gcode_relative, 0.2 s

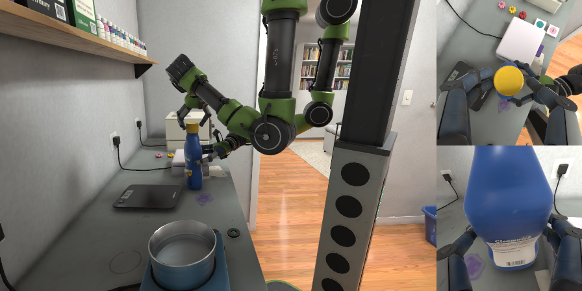R 439 150 1005, 52 81 -25, 84 -54 0, 101, tips 0 -57 145, 12 64 146, -12 59 147. L 442 155 1145, 46 -20 -87, -41 -91 0, 57, tips 0 38 145, 12 -36 146, -12 -36 146. Camera -195 748 1315, 62 -73 -29, -76 -65 1

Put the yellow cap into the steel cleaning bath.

T1 G91 G1 X0.0 Y0.0 Z0.0 A0.0 B0.0 C0.0 S86.0
T1 M100 (thumb) 0.0 1.2 0.4
T2 G91 G1 X0.4 Y0.3 Z0.1 A0.0 B0.0 C0.2 S54.8
T2 M100 (thumb) 0.0 -3.0 0.0
T2 M100 (index) 0.0 2.5 0.0
T2 M100 (middle) 0.0 3.1 0.0
